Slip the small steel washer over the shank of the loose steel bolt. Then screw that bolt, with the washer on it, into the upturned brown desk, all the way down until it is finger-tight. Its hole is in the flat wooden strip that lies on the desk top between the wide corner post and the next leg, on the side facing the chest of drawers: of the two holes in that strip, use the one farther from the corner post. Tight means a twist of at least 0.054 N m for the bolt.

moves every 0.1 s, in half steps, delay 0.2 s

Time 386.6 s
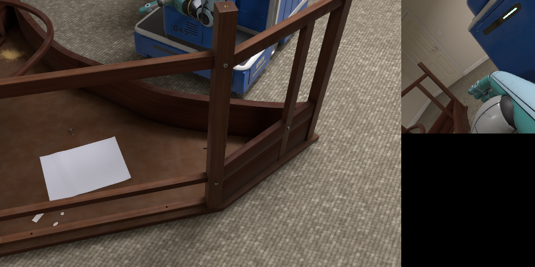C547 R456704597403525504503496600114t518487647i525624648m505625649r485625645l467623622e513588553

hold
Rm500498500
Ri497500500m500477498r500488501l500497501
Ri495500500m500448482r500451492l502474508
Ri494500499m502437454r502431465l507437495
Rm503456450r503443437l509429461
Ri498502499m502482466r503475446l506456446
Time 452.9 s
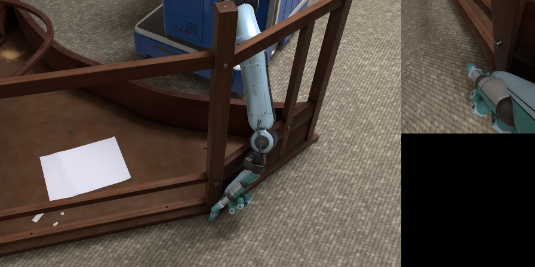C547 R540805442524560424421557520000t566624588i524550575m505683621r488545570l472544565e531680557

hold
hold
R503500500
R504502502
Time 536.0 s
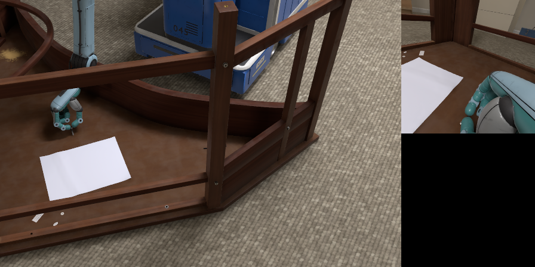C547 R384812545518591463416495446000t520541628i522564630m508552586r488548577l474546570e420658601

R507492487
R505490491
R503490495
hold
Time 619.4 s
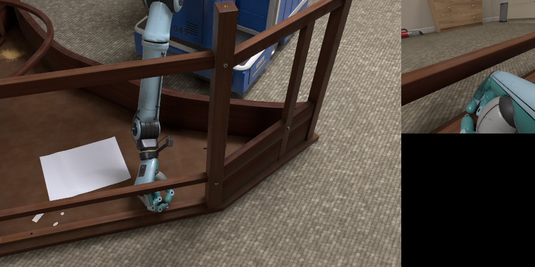C547 R478812460555577466447500415000t521544628i522568630m508552588r488548578l474546571e476679562

Rt500502498i500498499
R502500499500504500500t501507496i501494496m500500497r500500497l501501498
R501500502499520498500t501512494i502490493m500500496l501501497
R501500502499538498500t502512494r500500496
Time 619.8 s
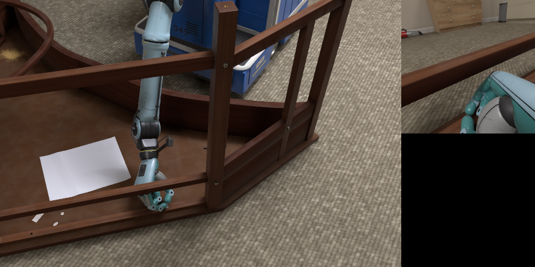C547 R478812460554577466447500415000t521544628i522566630m508552588r488548578l474546571e476678562

R502500503500552500500t502513494i503488493m500500496r500500497l501500497
R504500502500556500500m500500496r500500497l501500497
R506500501500558500500m500500496r500500497e566490496
R507498499498560501500i499488492m500500496r500501497l500500497
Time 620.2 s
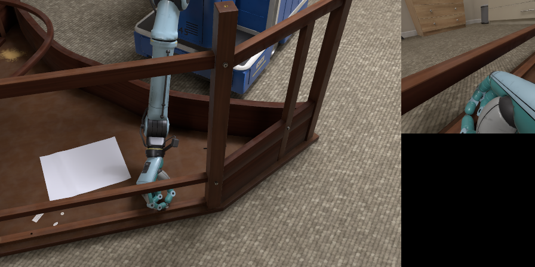C547 R478812460547576455430500428000t521544628i524566630m508552583r488548574l475547567e481678564

R507498499500562503500m500500496r500501497
R506500501501564502500m500500496r500501497l500501497
R506502501501568502500m500501497r499501497
R506502501501572502500
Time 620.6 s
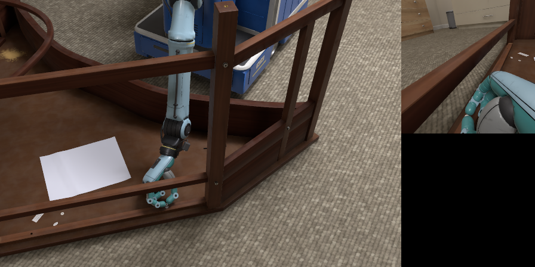C547 R478812460529576441410500456000t520544629i522566630m508552578r489549570l475547563e491676562

R507500499501572502500m500501498r499501498l500501499
R507500499503568500500
R506502501503552500500
Rr500502499l500501499
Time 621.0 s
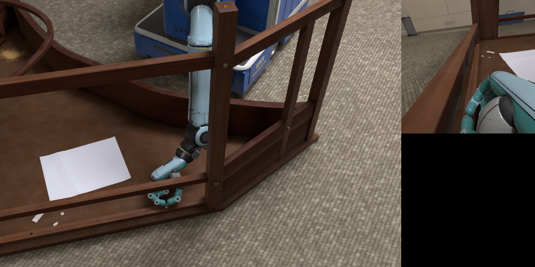C547 R478812460503576435400500495000t520543629i522565630m508553575r488550567l474549561e504677557

hold
hold
R500502500500502500500
hold
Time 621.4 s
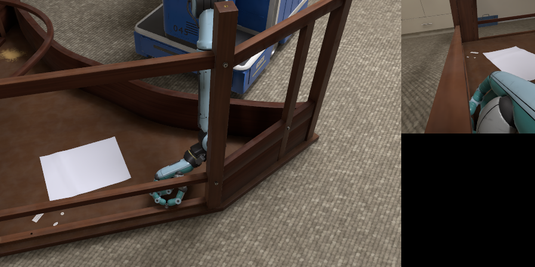C547 R478812460492576436401500513000t520543629i522565630m508553574r488551566l474550560e509680556

hold
hold
Rt502509495i502493496
R499500498500494500500t500502499i500498499
R496500498500474500500t500499500i500501500
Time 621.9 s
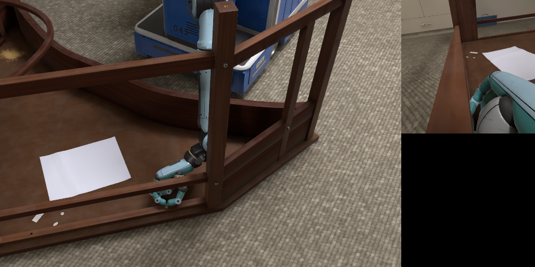C547 R478812460491576436401500513000t520544629i522565630m508553574r488552566l474550560e509680556

R493500498500450500500e456476512
R492500496500432500500t500498500i500502500e437478527
R494500499500430500500
R496500501500434500500t500496500i499504500
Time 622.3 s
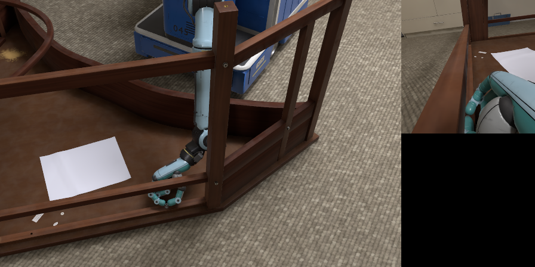C547 R478812460502576435400500496000t520542629i522566630m508553574r488552566l474550560e507678556

R496500501499440498500t500496500
R494500499499442498500t500499500m500499505r500497503l501498504
R496500498499442498500t500501499i500501500m500499507r500498504l500498504e438512534
R496500498500442500500t500502499m500499507r500498508l501498507e437506514
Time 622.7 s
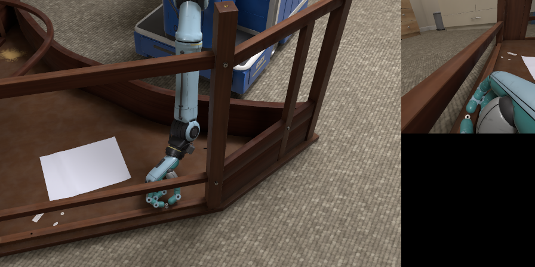C547 R478812460525577441408499460005t520538629i521570630m508553574r488551567l474550560e496677562

R496500498502442499500m499500507r500500505l500499504e434498491
R496500498502444499500m499500507r500500503l500500504e433496480
R496500498500444497500r500500502l500500502e434500478
R496500498500448497500r500500502l501500502
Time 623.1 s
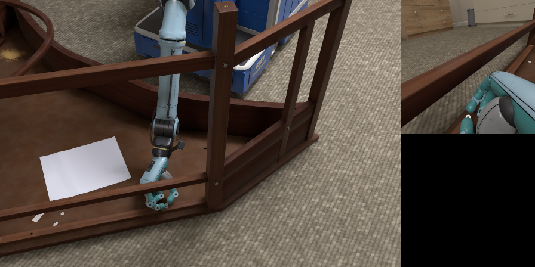C547 R478812459543577452426499432003t520540628i522571630m507552584r488549574l474547567e486678565

R497498500500464497500r500500502
Rm500500501r500500502l501500501
R498498501500494500500l500499501
Rr500499502
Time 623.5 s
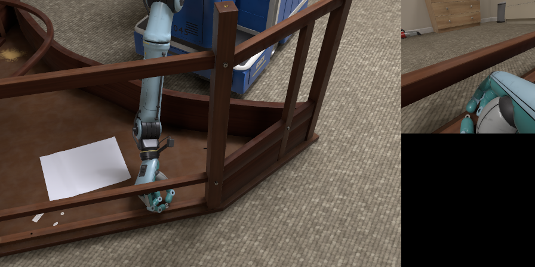C547 R479812460554577466447500415003t520540628i522571630m507552587r488549576l474547570e476678562

hold
Ri500499500
Rt500504500i500496500
Rt500505500i500495500
R501500502500502500500i500495500
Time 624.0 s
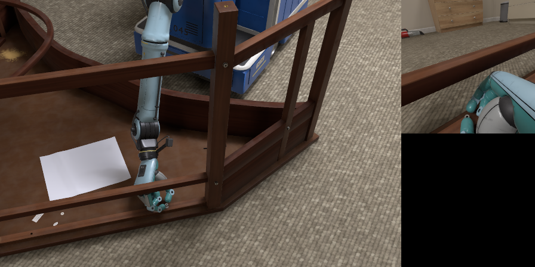C547 R478812460555577466448500415003t520540628i522571630m507552588r488548579l474546570e475678561

Rt501500500i501494500
R500500500t501498500i501494500
R500500500500502500500t501502498i501496497r500500499l501500500
R501502502500514500500t501508496i502493494m500500497r500500497l501501497
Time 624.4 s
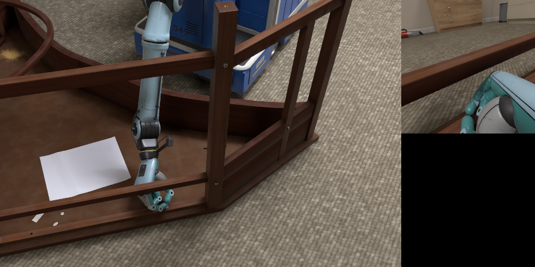C547 R478812460554577466447500415000t521544628i522566631m507552588r488548579l474546570e476678561

R502500503500534500500t501513494i502489492m500500496r500500496
R502500503500548500500l501501497
R505500503500556500500m500500496r500500497l501501497
R505500503500558500500i503487492m500500496r500500497
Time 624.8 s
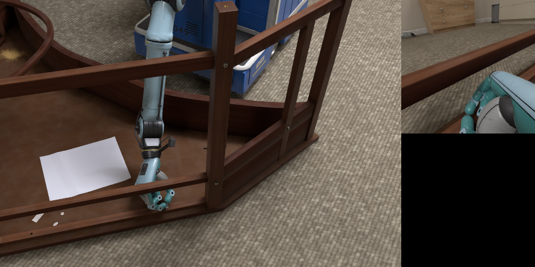C547 R478812460551577460438500421000t521544628i522566630m507552585r488548575l475547568e478678562

R507500502500560500500m500500496r500500497l500500497e567490485
R507500502500562500500m500500496r500501497l500500497e570488472
R507500499501564502500
R507500499500568503500m500500497r500501497l500501497
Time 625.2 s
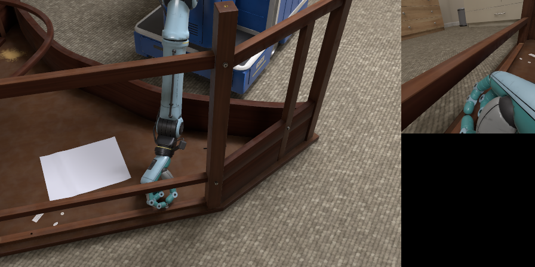C547 R478812460535576445416501446000t521544628i525566631m507552580r488548572l475548564e488676563

R506500498501572502500m500501497r500501497
R506500498501574502500
R506500498501570502500
R506500498501556502500t504513495m500501499r499502499l500501500
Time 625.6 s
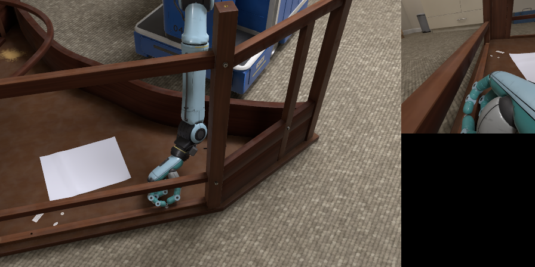C547 R478812460512576436402500483000t520544627i526565631m507552576r489549568l474549561e500675557

R504500499501534502500
hold
hold
R499500498500502500500
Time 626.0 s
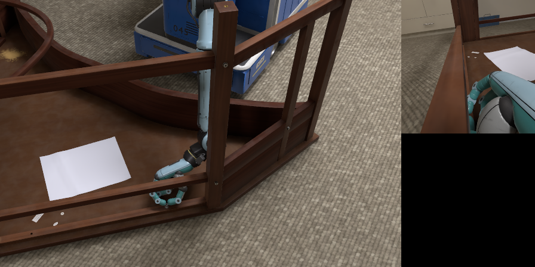C547 R478812461492576436401500512000t520544627i526565631m507554575r488551567l474550561e509679555

hold
hold
Rt503510495i498490493
R498500497500494500500t501503499i499497498
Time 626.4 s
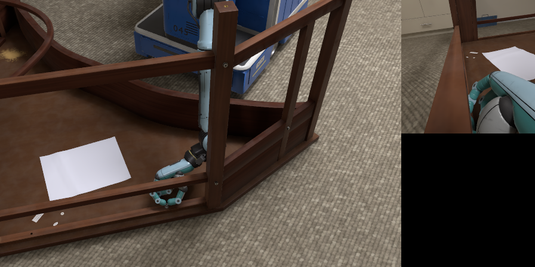C547 R478812461491576436401500513000t520544628i526565631m507554575r488551567l474550561e509680555

R495500497500474500500t500500499i501500500
R493500495500450500500t500499500i503501501e455476511
R493500495500432500500e436476523
R493500498500428500500t501499500i501502500e429486533
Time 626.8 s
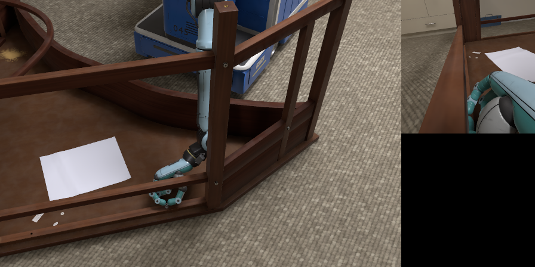C547 R478812460496576436400500506000t520543628i525565631m507554575r488551567l474550561e509679555

R496500501499432498500t500497500i500504500m500500501r500499501l500499501
R496500501500438497500i500505500m500499502r500499502
R496500501500440497500t500498500i498504499m500499506r500498505l500500503
R496500498500440500500t501500500i497502499m500498508r500499505l500500504
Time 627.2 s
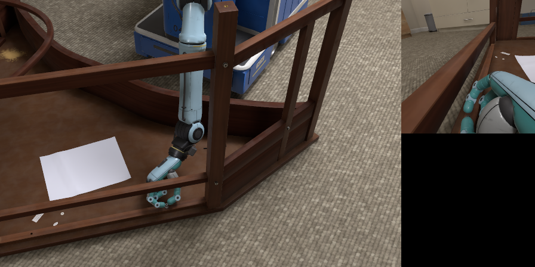C547 R478812460521577439406499467003t520540628i526569631m507554575r488550568l474549561e498676559

R494500499500440500500t501501500m500499509r500499503l501499503e435512521
R496500498500442500500i498500499m500500507r500500502l502497505e434506501
R495498497500444497500t500501500r500500502
R496500498500444497500i499500500m500500502r500500502l501499504
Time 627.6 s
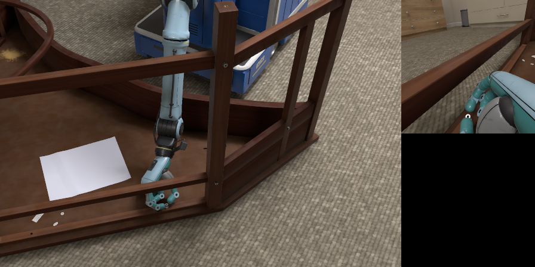C547 R478812460539577450422499437004t521540628i523571630m507551585r488549573l474548565e488678565

R496500498500452497500i499500500m500500501r500500502l500500502
R497500502502468499500r500500502l500500502
Rr500500502
R498498501500494500500r500500502
